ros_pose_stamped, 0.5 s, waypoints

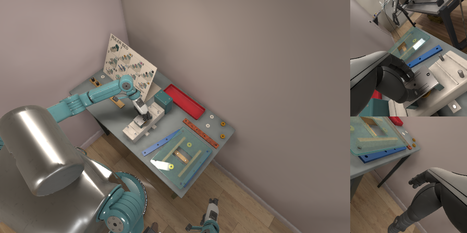R 224 -535 72, 0 0 -100, 100 0 0, 96, tips 15 -12 123, 21 106 124, 4 106 125. L 478 6 128, -1 0 -100, 20 98 0, 28, tips 15 -25 125, 24 -68 125, 6 -68 125. Base. Camera 111 -334 1120, 41 16 -90, 49 -87 7
right_pose: {position: {x: 0.2235, y: -0.5350, z: 0.0724}, orientation: {x: 0.707, y: 0.707, z: 0.000, w: 0.000}}
right_gripper: {position: 0.0960}
right_thumb: {thumb_x: 0.0150, thumb_y: -0.0120, thumb_z: 0.1231}
right_index: {index_x: 0.0212, index_y: 0.1056, index_z: 0.1243}
right_middle: {middle_x: 0.0040, middle_y: 0.1063, middle_z: 0.1253}
left_pose: {position: {x: 0.4780, y: 0.0061, z: 0.1276}, orientation: {x: -0.101, y: -0.995, z: -0.001, w: 0.003}}
left_gripper: {position: 0.0284}
left_thumb: {thumb_x: 0.0149, thumb_y: -0.0249, thumb_z: 0.1245}
left_index: {index_x: 0.0236, index_y: -0.0685, index_z: 0.1251}
left_middle: {middle_x: 0.0063, middle_y: -0.0682, middle_z: 0.1254}
base: {forward: 0.0000, left: 0.0000, turn_left: 0.000}

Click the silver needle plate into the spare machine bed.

right_pose: {position: {x: 0.2237, y: -0.5350, z: 0.0726}, orientation: {x: 0.707, y: 0.707, z: 0.000, w: 0.000}}
left_pose: {position: {x: 0.4777, y: 0.0050, z: 0.1178}, orientation: {x: -0.101, y: -0.995, z: -0.001, w: 0.003}}
left_gripper: {position: 0.0275}
left_thumb: {thumb_x: 0.0148, thumb_y: -0.0249, thumb_z: 0.1245}
left_index: {index_x: 0.0237, index_y: -0.0688, index_z: 0.1251}
left_middle: {middle_x: 0.0062, middle_y: -0.0681, middle_z: 0.1255}
base: {forward: 0.0000, left: 0.0002, turn_left: 0.000}
